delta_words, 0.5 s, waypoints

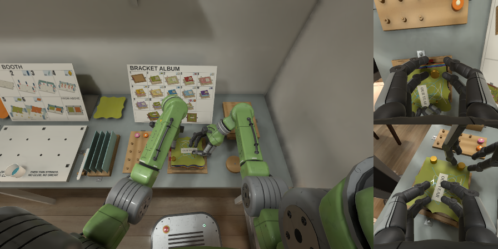R 40 698 325, -67 71 -23, -34 -1 94, 20, tips 19 -18 147, 18 18 147, -18 19 147, -18 -18 147. L -77 704 368, -14 99 2, 10 -1 99, 28, tips 18 22 146, 18 -22 147, -18 -22 147, -18 22 146. Base. Head -5 57. Camera 776, 0 84 55, 100 0 0

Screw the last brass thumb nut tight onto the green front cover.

R down 6 near 2 tipaway 0 open 1t500500500i500501500m500501501r500495501 L right 8 near 16 ccw 64 open 1t500500500i500500500m500500501r500500500 B500500500
